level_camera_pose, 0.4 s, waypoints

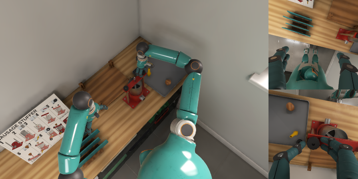R 0 1025 673, 0 100 -1, -53 -1 -85, 40, tips 0 -29 146, 12 28 146, -12 28 147. L -233 850 283, 0 100 0, 54 0 84, 126, tips 0 75 145, 12 -74 147, -12 -74 147. Base. Camera 2076, -5 88 46, 100 6 0
R500756418500600499447499415040t500500500i500500500m500500500 L442712321500600500554500584126t500500500i500500500m500500500 B500500500

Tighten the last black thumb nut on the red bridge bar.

R500756418500600500533500406041t500499500m500499500
